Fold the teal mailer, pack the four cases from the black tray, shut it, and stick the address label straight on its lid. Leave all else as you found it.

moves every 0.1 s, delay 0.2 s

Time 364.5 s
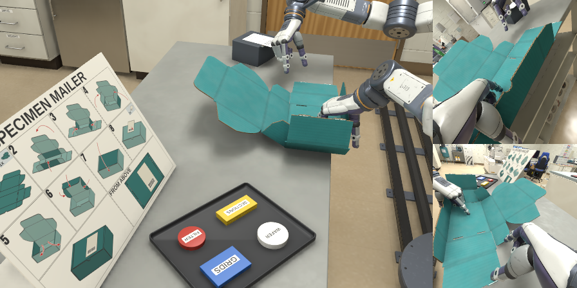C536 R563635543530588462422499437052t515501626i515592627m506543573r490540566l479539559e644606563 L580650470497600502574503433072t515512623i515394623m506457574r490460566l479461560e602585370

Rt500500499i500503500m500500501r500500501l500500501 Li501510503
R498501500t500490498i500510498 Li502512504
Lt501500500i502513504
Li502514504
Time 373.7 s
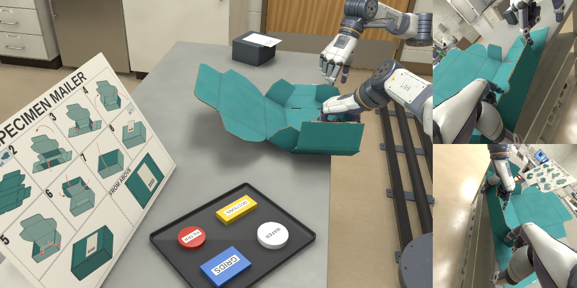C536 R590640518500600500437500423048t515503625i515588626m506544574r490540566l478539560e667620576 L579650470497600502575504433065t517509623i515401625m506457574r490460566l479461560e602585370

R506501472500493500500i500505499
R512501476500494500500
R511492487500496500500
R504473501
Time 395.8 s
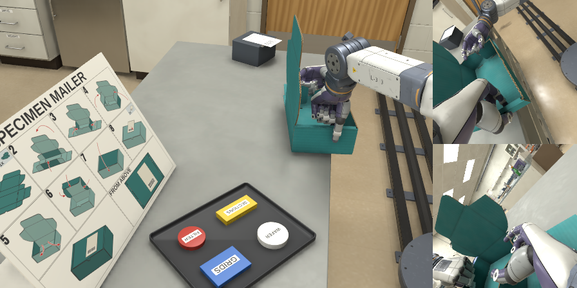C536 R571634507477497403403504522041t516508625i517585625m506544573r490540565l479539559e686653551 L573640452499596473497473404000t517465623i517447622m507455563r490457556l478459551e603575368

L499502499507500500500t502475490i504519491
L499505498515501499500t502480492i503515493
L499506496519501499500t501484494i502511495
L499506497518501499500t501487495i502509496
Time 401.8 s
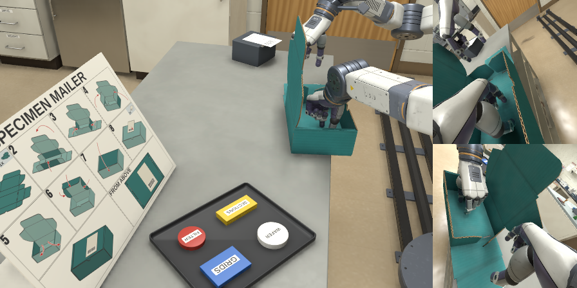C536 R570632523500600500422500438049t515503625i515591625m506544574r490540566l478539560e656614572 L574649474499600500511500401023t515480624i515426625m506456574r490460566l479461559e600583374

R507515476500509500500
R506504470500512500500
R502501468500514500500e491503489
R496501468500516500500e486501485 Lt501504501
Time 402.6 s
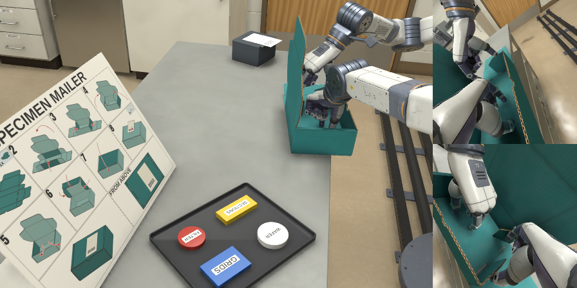C536 R570639503500600500405500469049t515503625i515590625m506544574r490540566l478539560e651620562 L574648474499600500511500401024t515480625i515425626m506457574r490460566l479461559e600582374

R497468500
R505460519500500499500t501502500i500497500
R507472537501495497500t501508500i500491500m500500498r500500498l501500498 Lt501505500
R505489550501491495500t501517500i501482500m500500497r500500497l501500497 Li500499500
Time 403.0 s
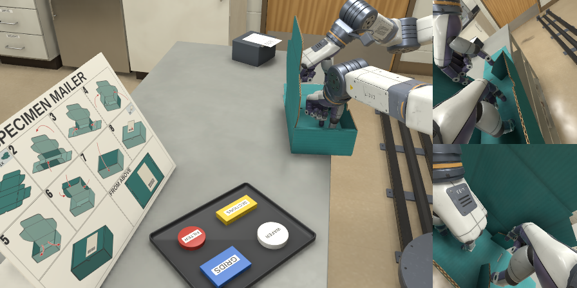C536 R568629502500600500402500482049t515503625i516590625m506544574r490540566l478539560e646615560 L574648474499600500511500401025t515480625i515423626m506456574r490460566l479461559e600582374

R504498556501489495500t501527497i502474497m500500497r500500497
R503501547501491496500t499497500i499506500m500500502r500500502l500500502 Lt501501500i500500499
R501502525r500500502l500500502 Lt501495499i501506499m500500499r500500499
Rr500500502 Lt501489499i501510499m501500497r500500497l500500497
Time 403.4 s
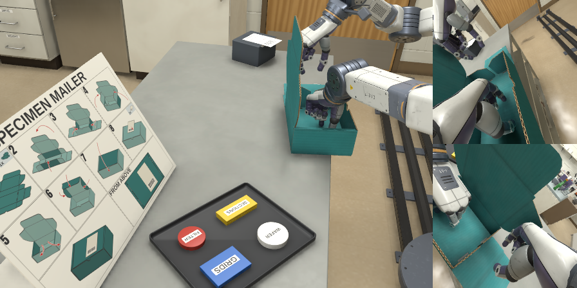C536 R571626523505600502405506470018t516523624i517569625m506544572r490540564l479539557e653612570 L574649474499600500511500401026t515481624i515424625m506456574r490460566l479461559e600582374

R498501499500500499500r500500501l500500501 Lt501484498i501515498
Lt502483497i502516497m500500497r500500497
Lt501488498i501509498m500500497r500500497l501499498
Lt501505501i499489502m500500502r500500502l500500502
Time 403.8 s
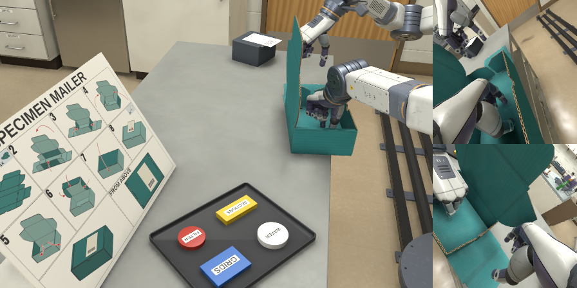C536 R571626524506600502405507469043t515507625i515587626m506544574r490540566l479539560e653611570 L575649473499600499511499401015t515477624i516437623m507456571r490460563l479460556e600582374

Lt500509502m500501504r500499503
R499502501 Lt500510501l500500503
R499502501 Lt500509501i499492501m500500502r500500502l500500502
Lt500509501i499493501m500499501
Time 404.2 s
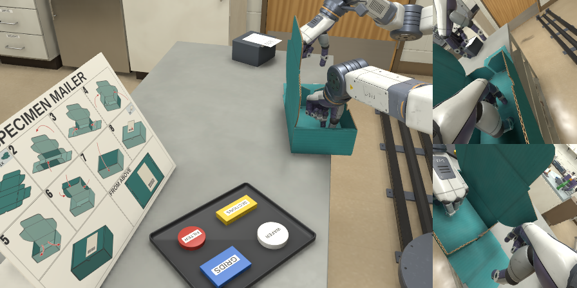C536 R571627524507600502405507469043t515507625i515587626m506544574r490540566l479539560e653612570 L575649474499600500511500401018t515477624i516431624m506457573r490459565l478460558e600582374

Li499492501
Lt501510502i499492502
Li499492502
R498501503t500499500 Lt501510501
R493503519500498498500t501505500i501494500m500500499r500500499l500500499 Lt501510501i499492501
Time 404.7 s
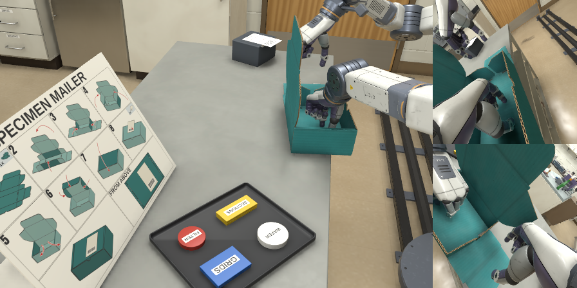C536 R571627524507600502405507469043t515507625i515587626m506544574r490540566l479539560e653612570 L575649474499600500511501401021t515478624i515428625m506456574r490460566l478460559e600582374

R487506536501497497500t500503500i500496500m500500499r499500500l501500500 Lt501510501i499492500
R484510543501496497500t500503500m500499500r499500500 Lt500509501i499492500
R483515539501496497500t500503500i500496500m500500501r500501500
R482525526t501510499i501489499m500500498r500501498l500500498
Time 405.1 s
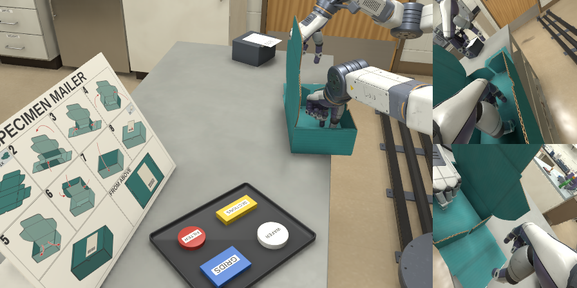C536 R567628536510599503407510466038t515510625i515582626m506543574r490540566l479539560e654610572 L575648474499600500511501401027t515481625i515423626m506456574r490460566l478460559e600582374

R482535513t500501500i500497500m500501500r501500500l500500499 Li499498500
R486545504i500504500r500500501l500500501 Lt500507500i499499500
R493546501501501500500m500500501l500500501 Li499500500
R507530500500504500500 Li500501500
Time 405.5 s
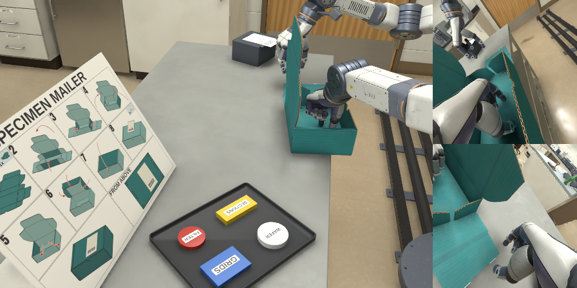C536 R561641543511599504408512464032t515514625i515578625m506544574r490540566l479539559e653612569 L575648474499600500511500401027t515481625i514422626m506456574r490460566l478460559e600582374

R520512500500507500500e521509514 Lt500506501i500502500
R527504500500509500500
R529504500500510499500 Li501503500
R529504500500510499500 Lt500505501i501503500
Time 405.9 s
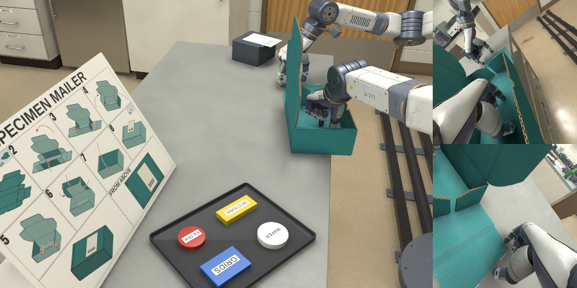C536 R567648543510599503405511471038t515512625i515585625m506544574r490541566l479539560e660617573 L575648474499600500511500401028t515482625i514423626m506456574r490460566l478460559e600582374

R528503500500509498500i500494501 Lt500503500i501503500
R517493501500506498500i500492501 Lt499502500
R504483502i501491500 Lt498500500
R497484501i501491500 Lt498498500
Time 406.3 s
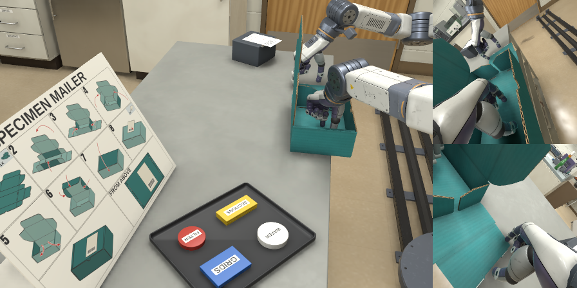C536 R577647543511599502402511482039t515511625i514587626m506544574r490541566l479539560e668619578 L575649474500600500511500401029t516486625i516426625m506456574r490460566l478460559e600582374

Ri501497500 Lt498497500i499500500
Ri500502500 Lt498496500
R498501500 Lt497495500
Ri500503500 Lt497494500i499500500
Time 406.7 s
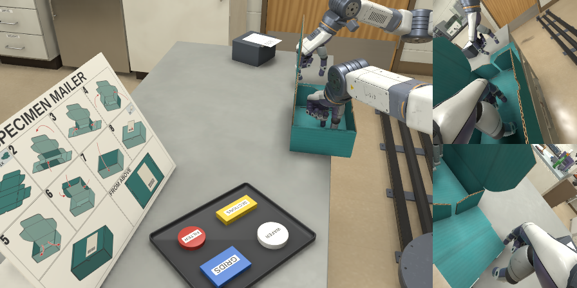C536 R576643543511599502402511483035t515512625i515579626m506544574r490541566l479539560e666617578 L575649474500600500511500401029t516486625i516426625m506456574r490460566l478460559e600582374

Lt497493499
Lt497493499i499500500
R498501500 Lt497492499
Lt497492499
Lt497492499
R498502500 Lt497491499
hold
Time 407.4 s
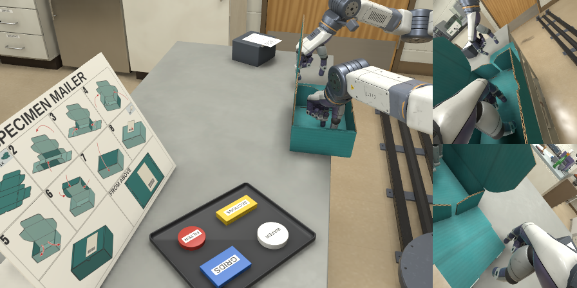C536 R576642543511599502402512483036t515512625i515582626m506544574r490541566l479539560e666617578 L575649474500600500511500401026t515482624i515426625m506456574r490460566l478460559e600582374

Lt498491499
R506499497499499503500 Li499501500
R520495490498497511500
R532491485496496517500 Lt499492499
R536490484495495519500
R535490484495495518500
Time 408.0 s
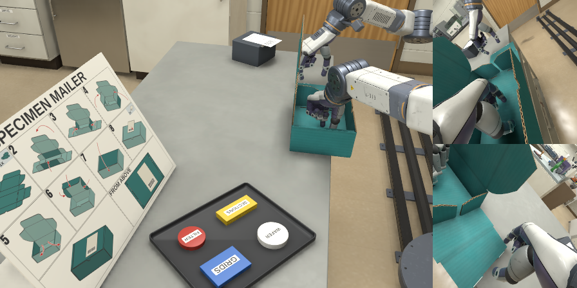C536 R581641540502600500402502480036t515512625i515582626m506544574r490541566l479539560e676620582 L575649474500600500511500401024t514480624i515426625m506456574r490460566l478460559e600583374

R535491483495495518500
R533493484495495518500 Lt500494500
R531496486495495519500 Lt501495500
R527500489495497519500 Lt501496500
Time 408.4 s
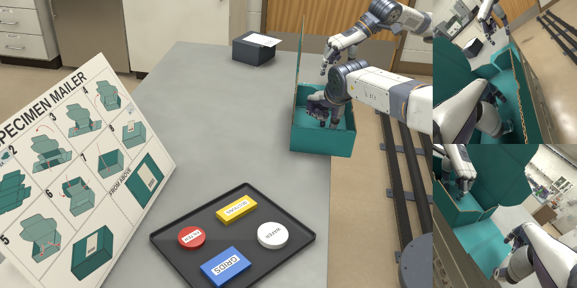C536 R596636533475597492407474475036t515512625i515582626m506544574r490541566l479539560e697621589 L575649474500600500510501401022t514479624i515426625m506456574r490460566l478460559e600583374

R524506491496499518500
R519512494496503518500 Lt501497500
R514518498497507517500 Li500500501
R510523500497509517500 Lt501498500
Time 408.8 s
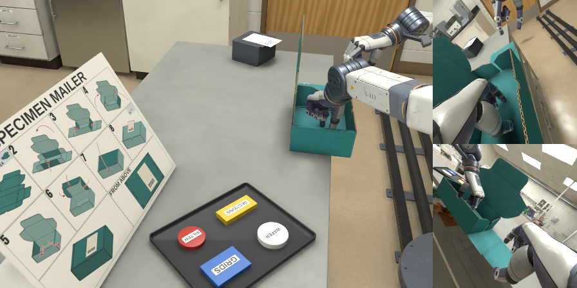C536 R606636529451586486418449474036t515512625i515582626m506544574r490541566l479539560e718623588 L575649474500600500510500401022t514478624i515426625m506456574r490460566l478460559e600582374

R507526503497510517500 Lt501498500
R506529505497510518500 Lt501498500
R506530505497510518500 Li500499500
R506531504498510517500 Lt501499500
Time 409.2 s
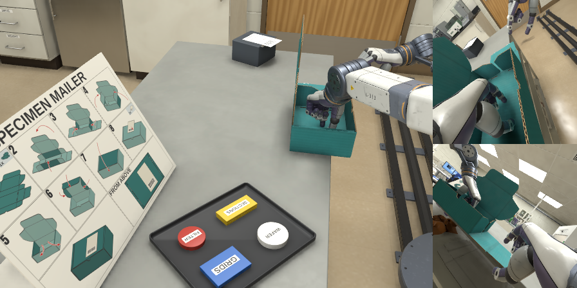C536 R610643529430571489430429486036t515512625i515582626m506544574r490541566l479539560e736641568 L575648474499600501511501401022t515479624i515427626m506456574r490460566l478460559e600583374

R505530504498510517500
R502535503498508514500
R496544502499505508500 Lt501500500
R494539501499503503500
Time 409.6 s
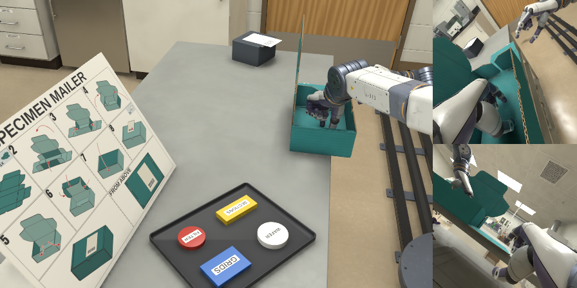C536 R612655531414551497449414498036t515512625i515582626m506544574r490541566l479539560e747655534 L575648474499600501511501401022t515479624i515427626m506456574r490460566l478460559e600583374

R495522501499501501500
Lt501500500i499498500
hold
Lt501501501
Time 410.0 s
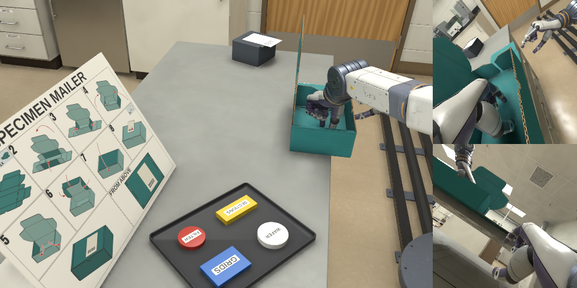C536 R611667532412547500453412500036t515512625i515582626m506544574r490541566l479539560e745658526 L575649474499600501511501401022t515479624i515427626m506456574r490460566l478460559e600583374

hold
Li499497500
hold
R499500501 Lt502502500
Lt501503500i500498500
hold
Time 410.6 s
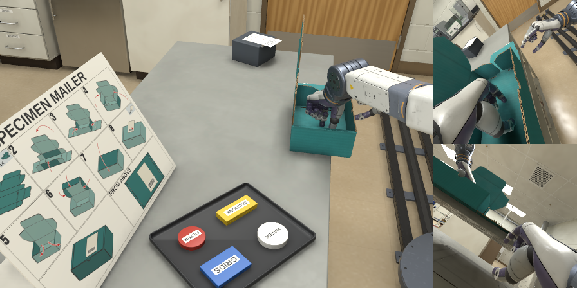C536 R611666532412547499453412500036t515512625i515582626m506544574r490541566l479539560e745658526 L575649474499600500511500401022t515479624i515426625m506456574r490460566l478460559e600582374

hold
Lt501503501
R496500501
R482498504 Lt501504501i500498501
R469495507
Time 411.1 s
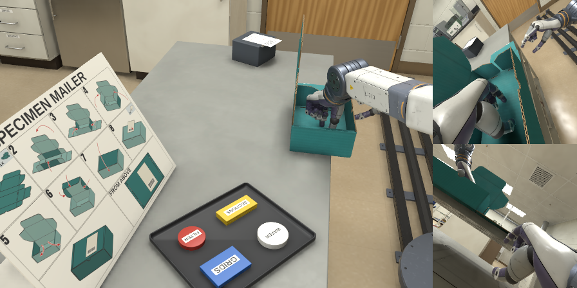C536 R610666532412547499453412500036t515512625i515582626m506544574r490541566l479539560e744658527 L575649474499600500511500401023t515479624i515426625m506456574r490460566l478460559e600582374

R474484505500498499500 Li500498501
R488472500500497497500
R497465496501495495500
R498465494501492493500 Lt500504501
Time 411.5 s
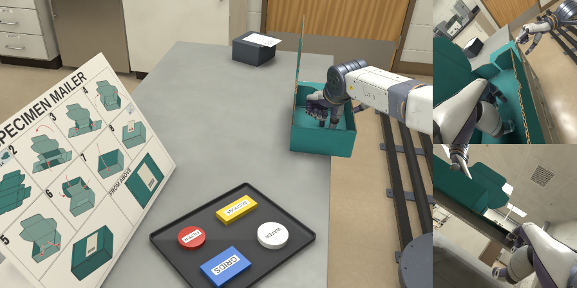C536 R602660533412548498452412499036t515512625i515582626m506544574r490541566l479539560e737659535 L574649474499600500511500401023t516480624i515427625m506456574r490460566l478460559e600582374

R497465491501490490500
R496466488501489487500i499502500 Lt500505501i499497500
R496468485502489484500i499502499
R495470483503489482500 Li499496500
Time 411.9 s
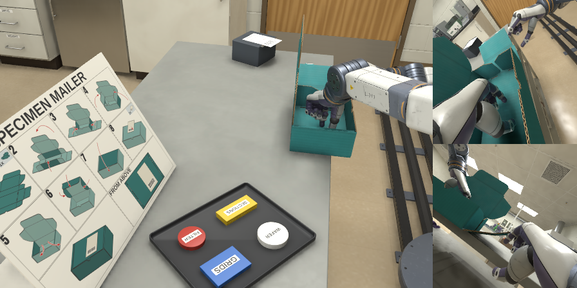C536 R601646529420559488442419491036t515512625i515581626m506544574r490541566l479539560e732649561 L575648474499600500511500401023t515480624i515427625m506456574r490460566l478460559e600582374

R495476485502490482500
R495482488500491482500i500502500
R495486490499491481500i500502500 Lt500506501i500496501
R494486490500491481500
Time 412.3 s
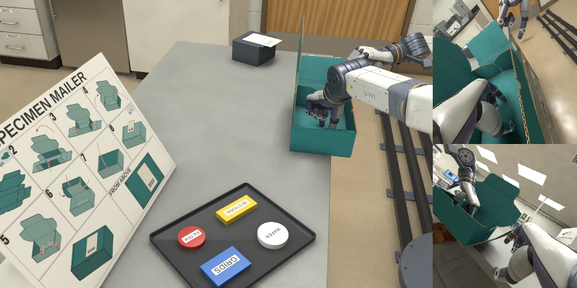C536 R601637523439577480426436480036t515512625i515582625m506544574r490541566l479539560e715630584 L575649474499600500511500401023t515479624i515426625m506456574r490460566l478460559e600582374

R493487490502490483500
R493487488505490485500
R492488487508489486500
R492489485511488488500 Lt500507500
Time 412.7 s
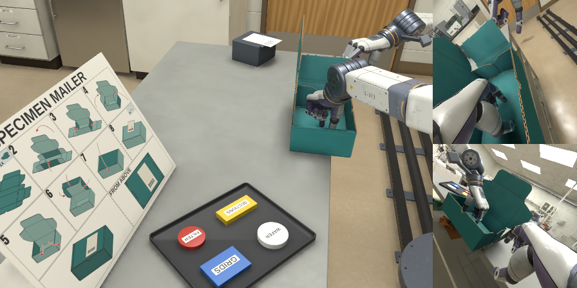C536 R600632519462589477416456468037t515512625i514583625m506544574r490541566l479539560e699617591 L575648474499600500511500401023t515480625i515426626m506456574r490460566l478460559e600582374

R491490485512487489500
R491491484511487489500i501500501
R490493484510488488500
R489495483510488487500i501500501
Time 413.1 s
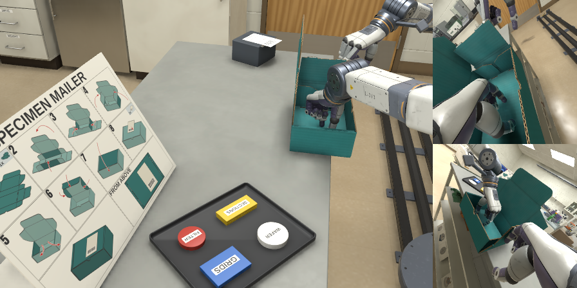C536 R598628513480597486418476448037t515512625i515583625m506544574r490541566l479539560e682612588 L574649474499600501511501401024t515481624i515427626m506456574r490460566l478460559e600583374

R487497484509487489500i501499500 Li500495500
R487499485507485491500
R486501486505482494500
R485503486503480497500i501507500 Lt499505501
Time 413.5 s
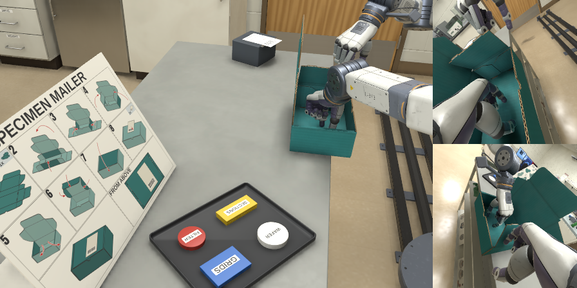C536 R594626508496600497427495432034t515511625i515577625m506544574r490541566l479539560e665608582 L574649474499600501511501401025t515481624i515426625m506456574r490460566l478460559e600583374

R484507487501480499500i500510500
R485511489500480499500i500511500 Lt499504501
R485514491500480499500i499510500
R486515492500481500500i499508500 Li499497501
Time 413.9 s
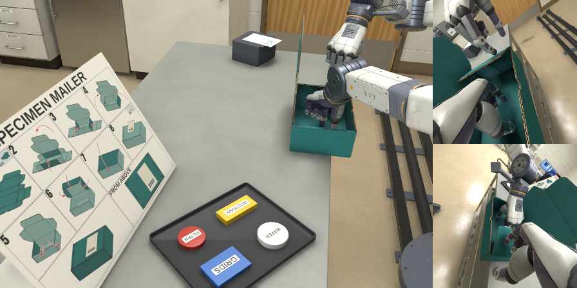C536 R589627503500600500448500414035t515512625i516580625m506544574r490541566l479539560e657608575 L575649474499600500511500401025t515481624i515425625m506456574r490460566l478460559e600582374

R491511495500488500500
R496506498
Ri500501500
Ri500499500
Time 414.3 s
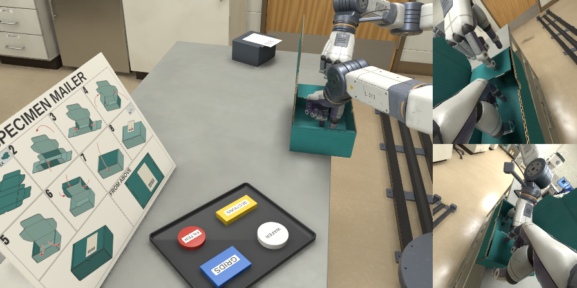C536 R586631500500600500465500406039t515512625i515587625m506544574r490541566l479539560e653609571 L575648474499600500511501401025t515481624i515425626m506456574r490460566l478460559e600582374

Ri500498501 Li500497500
R495506500501497500500i500497501
R491513500501490500500i500496500
R490516500502489499500t500502500i500498500
R493514500503493498500i500497500 Lt500504501i500498500
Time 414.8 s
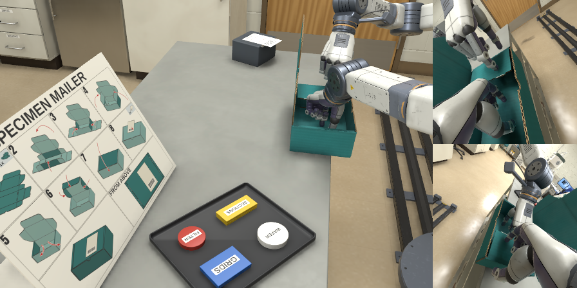C536 R585632500500600500468500405038t515511625i515586626m506544574r490541566l479539560e651609570 L575649474499600500511500401025t515481624i515425625m506456574r490460566l478460559e600582374

R496509500505498498500t500503500i500496500
R498507500506500499500t500503500
R498507501507500499500t500503500i500496500
R499507502508500498500t500503500i500496500 Li500499500
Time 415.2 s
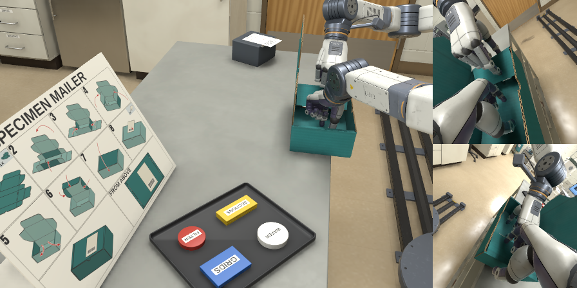C536 R584636500501600505476505403034t515514625i515582626m506544574r490541566l479539560e649609567 L575648474499600500511500401025t515480625i515425625m506456574r490460566l478460559e600582374

R498506502508500497500t500504500i500495500
R499506502508500497500t500504500 Lt500505500
R499507502508500498500t500504500i500500499 Li499500500
R499507503508500498500t500504500i500501500
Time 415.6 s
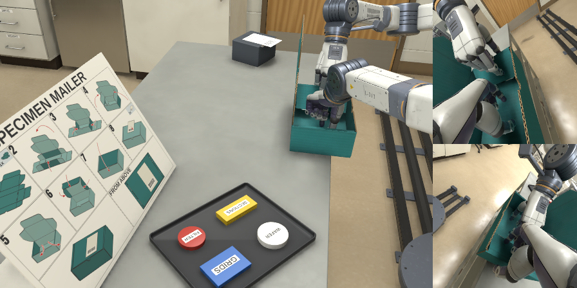C536 R584638501504599515477515404029t515518625i515580626m506544574r490541566l479539560e646607565 L575648474499600500511500401025t515480625i515425625m506456574r490460566l478460559e600582374

R499508503503500499500t500504500
R499512503494500501500t500504500 Li500500501
R500513504491500502500t500504500
Rt500505500 Lt500504501i500501501
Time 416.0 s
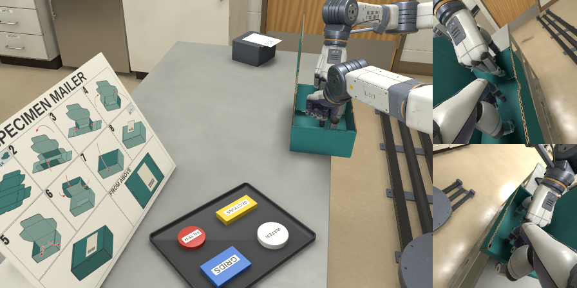C536 R584641502505598521477522405025t515522625i515581625m506544574r490541566l479539560e646607565 L575649474499600500511500401025t515481624i515425625m506456574r490460566l478460559e600582374

R499505503t500505500
R499505503t500504500 Lt500503501
R500505504t500505500
Rt500506498i500494499r500500499 Li500501499
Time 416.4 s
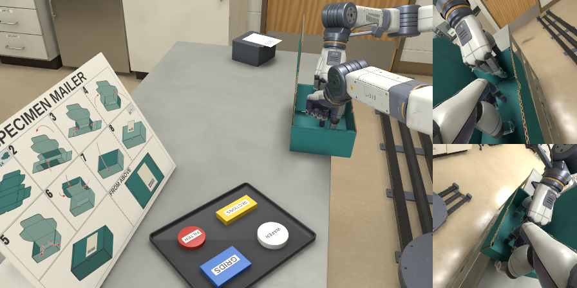C536 R584642502503599515477515404020t515528625i515581626m506544573r490541566l479539560e648609566 L575648474499600501511501401025t515481625i515425626m506456574r490460566l478460559e600583374

R500505505t502518494i502480497m500499499r500500497l500500498
Rt503528488i504469492m500500497l501500497e503498504
Rt504531486i504472492r500500497 Lt500504500
R499503504t504536484i502481494m500500497r500500497l501501497
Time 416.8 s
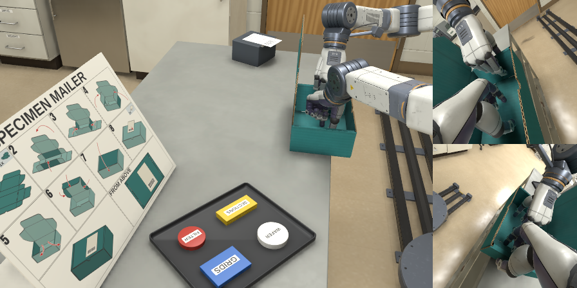C536 R584643503503599515477516404009t515532624i517566623m506545572r490542564l478539558e648609566 L575649474499600500511500401024t515480625i515426625m506456574r490460566l478460559e600582374

R499503504m500500497r500500497
Rr500500497l500500498
R499504503499501500500i502481494m500500497r500500497l500500498
Rt505533484i502480493m500500497l500500498 Li500499501
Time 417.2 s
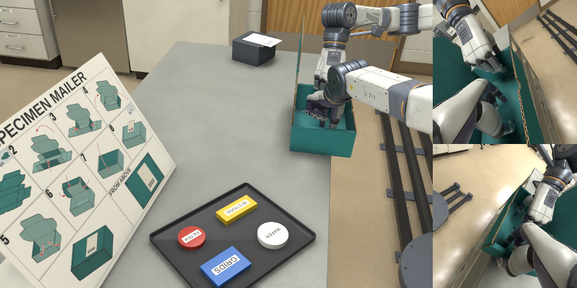C536 R584643503503599515477516404007t515534624i516566624m506548571r490542561l479540555e648608567 L575649474499600500511500401024t515481624i515427625m506456574r490460566l478460559e600582374

hold
Rm500500498r500501497l500501498
hold
hold
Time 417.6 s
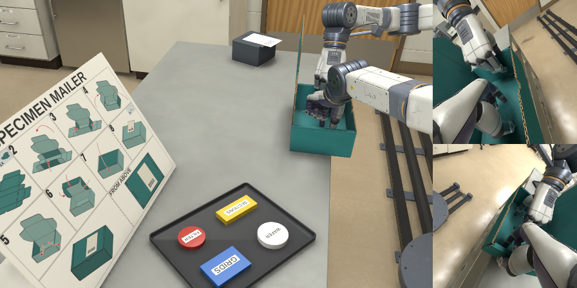C536 R584643504503599515477516404008t515535624i515566624m506549569r490542558l479540553e649608567 L575649474499600501511501401024t515481624i515427625m506456574r490460566l478460559e600582374

R498501502502501499500t504524490i502486496m500499498r500500498l500501499 Li501498500
R498499502504501499500t504519493i502491498 Lt500503501
R498497501505501499500t504515495i501495499
R498495501505501499500t503512496i500496500 Li500498500
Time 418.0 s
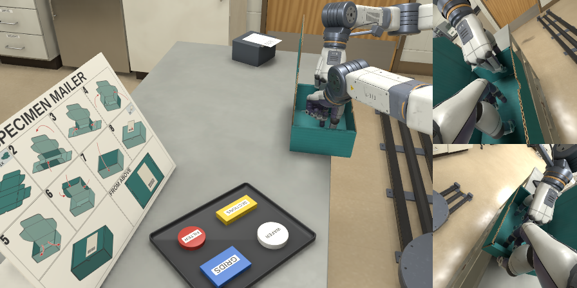C536 R584642504504598518477518404008t515535623i516568624m506549568r490543556l478541551e648607566 L574649474499600501511501401024t516481624i515427625m506456574r490460566l478460559e600582374

R498493500505500498500t502510497i499497500m500499499
R498493499505500498500t502507498m500499499
R498495499504500499500t501505498i500495499m500499499 Lt499503501i500498501
Ri501496499m500499499
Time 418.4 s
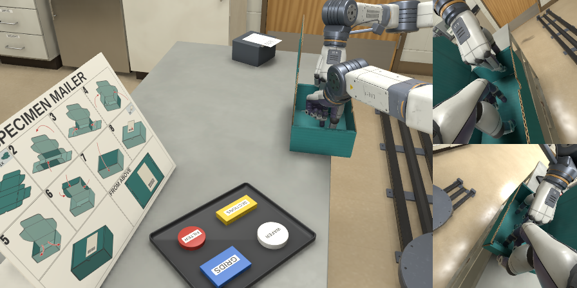C536 R584640504506597524477525406008t516537623i515571625m506548566r490543556l478542551e645605565 L574649474499600500511500401024t515481624i515426625m506456574r490460566l478460559e600582374

Rt500507498i501494499m500499499 Li499497501
Ri500495499m500499499
Rm500499499 Lt499503500
Rt501514495i501488497m500498499r500500502l501500501
Rt502525489i503477493m500498500l501500502
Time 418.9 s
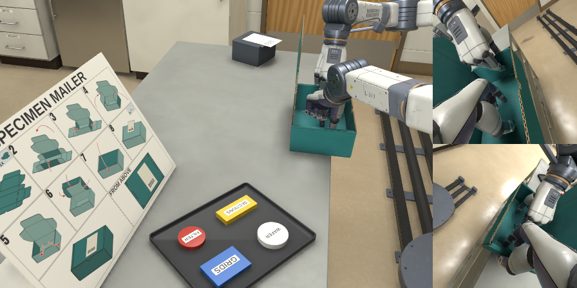C536 R584640504506596526477527407006t516537624i515570625m506546565r490543556l478542551e645604565 L575648474499600500511500401024t515481625i515427626m506456574r490460566l478460559e600582374

Rt504530485i505471490m500499499r500500501l501500501 Li500496500
Rt504530485
Rt504531485r500500499l500500499
Rm500500499
hold
